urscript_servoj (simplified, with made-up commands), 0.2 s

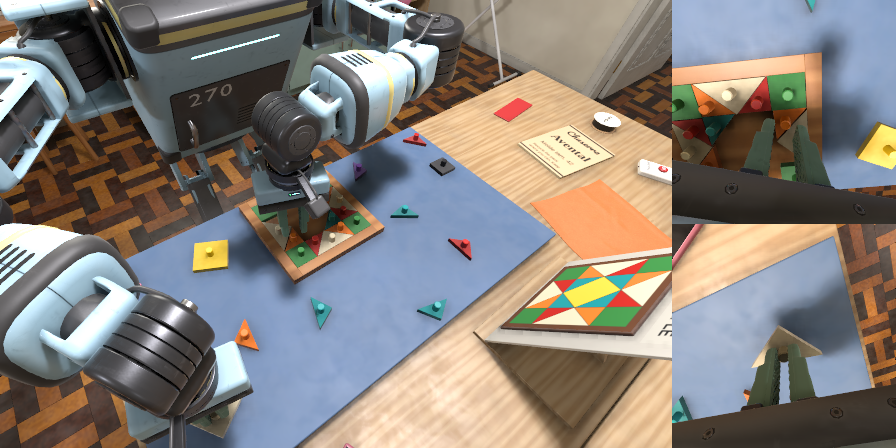R joints 119 38 -91 68 -89 90 -140, 628 -304 78, 0 0 -100, -17 -99 0, 11. L joints 121 3 -92 92 -87 88 -111, 439 -66 81, 0 -1 -100, -32 -95 0, 22. Torso joints 396. Base. Camera 786 -258 578, -48 40 -78, 60 80 4
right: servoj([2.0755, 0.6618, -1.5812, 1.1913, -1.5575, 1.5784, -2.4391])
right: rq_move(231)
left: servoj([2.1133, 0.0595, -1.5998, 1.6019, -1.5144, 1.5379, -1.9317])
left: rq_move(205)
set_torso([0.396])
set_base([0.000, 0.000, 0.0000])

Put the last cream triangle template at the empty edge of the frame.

right: servoj([2.0986, 0.6870, -1.5714, 1.3240, -1.5468, 1.6103, -2.3461])
right: rq_move(255)
left: servoj([2.1168, 0.1173, -1.5973, 1.6043, -1.5104, 1.5512, -1.9993])
